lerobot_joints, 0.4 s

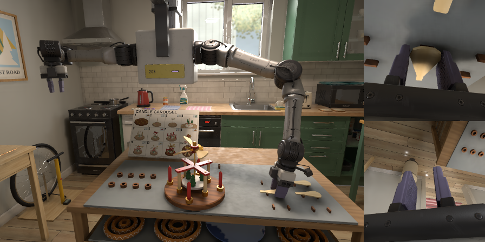R joints 80 91 -78 130 91 -91 10, 340 -430 1287, 1 0 -100, -48 87 0, 28. L joints 54 66 -113 75 106 -31 -88, 352 526 891, 1 -17 -99, 100 7 -1, 42. Torso joints 592. Base. Camera 1160 301 1360, -95 -19 -23, -19 98 -1
{"right_j1.pos": 80.3, "right_j2.pos": 91.0, "right_j3.pos": -78.4, "right_j4.pos": 129.5, "right_j5.pos": 91.3, "right_j6.pos": -91.0, "right_j7.pos": 9.5, "right_grip.pos": 30, "left_j1.pos": 54.1, "left_j2.pos": 66.4, "left_j3.pos": -113.0, "left_j4.pos": 75.5, "left_j5.pos": 106.0, "left_j6.pos": -31.1, "left_j7.pos": -88.1, "left_grip.pos": 45, "t1.pos": 591.9, "forward.pos": 0.0, "left.pos": 0.0, "turn_left.pos": 0.0}

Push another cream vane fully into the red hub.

{"right_j1.pos": 80.3, "right_j2.pos": 91.0, "right_j3.pos": -78.4, "right_j4.pos": 129.5, "right_j5.pos": 91.3, "right_j6.pos": -90.9, "right_j7.pos": 9.6, "right_grip.pos": 30, "left_j1.pos": 54.5, "left_j2.pos": 66.8, "left_j3.pos": -113.1, "left_j4.pos": 76.0, "left_j5.pos": 105.6, "left_j6.pos": -31.3, "left_j7.pos": -87.7, "left_grip.pos": 33, "t1.pos": 591.9, "forward.pos": 0.1, "left.pos": 0.0, "turn_left.pos": 0.0}
